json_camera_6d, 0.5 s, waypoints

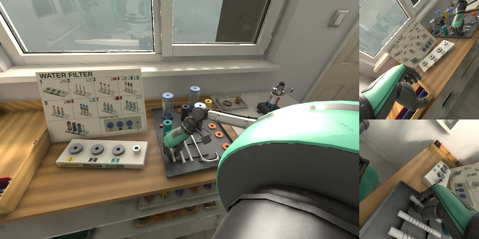R -26 153 633, -4 78 63, -97 13 -23, 0, tips 17 44 124, 23 54 125, 6 49 125, -10 40 65, -21 39 58. L -453 115 264, -4 77 64, -16 62 -77, 50, tips 15 -14 124, 21 -79 125, 4 -79 125, -12 -80 122, -27 -82 109. Base. Head -45 37. Camera 542, 5 -77 -64
{"right": {"position": [-0.026, 0.153, 0.633], "rotation": [0.259, 0.618, -0.742, -0.965, 0.132, -0.227], "gripper": 0.000, "thumb": [0.017, 0.044, 0.124], "index": [0.023, 0.054, 0.125], "middle": [0.006, 0.049, 0.125], "ring": [-0.010, 0.040, 0.065], "little": [-0.021, 0.039, 0.058]}, "left": {"position": [-0.453, 0.115, 0.264], "rotation": [0.986, 0.133, -0.096, -0.159, 0.624, -0.765], "gripper": 0.050, "thumb": [0.015, -0.014, 0.124], "index": [0.021, -0.079, 0.125], "middle": [0.004, -0.079, 0.125], "ring": [-0.012, -0.080, 0.122], "little": [-0.027, -0.082, 0.109]}, "base": [0.000, 0.000, 0.000], "head": [-0.792, 0.643]}

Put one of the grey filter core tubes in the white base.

{"right": {"position": [-0.026, 0.154, 0.632], "rotation": [0.261, 0.617, -0.742, -0.964, 0.134, -0.228], "gripper": 0.007, "thumb": [0.016, 0.035, 0.124], "index": [0.024, 0.063, 0.125], "middle": [0.006, 0.060, 0.125], "ring": [-0.010, 0.040, 0.066], "little": [-0.021, 0.039, 0.060]}, "left": {"position": [-0.453, 0.115, 0.264], "rotation": [0.986, 0.133, -0.096, -0.159, 0.624, -0.765], "gripper": 0.050, "thumb": [0.015, -0.014, 0.124], "index": [0.021, -0.079, 0.125], "middle": [0.004, -0.080, 0.125], "ring": [-0.012, -0.080, 0.122], "little": [-0.027, -0.082, 0.109]}, "base": [0.000, 0.000, 0.000], "head": [-0.792, 0.643]}
